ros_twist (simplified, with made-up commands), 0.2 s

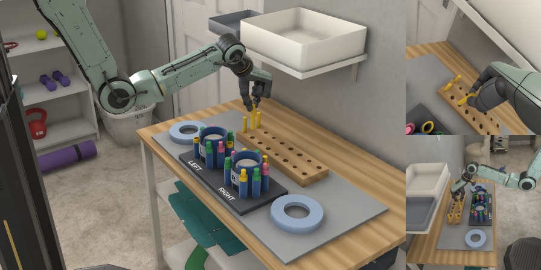R 627 166 190, 1 0 -100, 83 55 1, 0, tips 19 42 148, 22 70 150, 8 53 78, -14 50 69. Base. Camera 259 -1115 857, 13 85 -51, 98 -17 -4

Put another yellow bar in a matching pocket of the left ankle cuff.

twist: {linear: {x: -0.190, y: -0.151, z: 0.114}, angular: {x: 0.01, y: 0.03, z: 0.65}}
gripper: {position: 0.001}
thumb: {thumb_x: 0.000, thumb_y: 0.000, thumb_z: 0.000}
index: {index_x: 0.000, index_y: 0.000, index_z: 0.000}
middle: {middle_x: 0.000, middle_y: 0.005, middle_z: -0.006}
ring: {ring_x: 0.000, ring_y: 0.003, ring_z: -0.005}
cmd_vel: {linear: {x: 0.000, y: 0.000}, angular: {z: 0.00}}
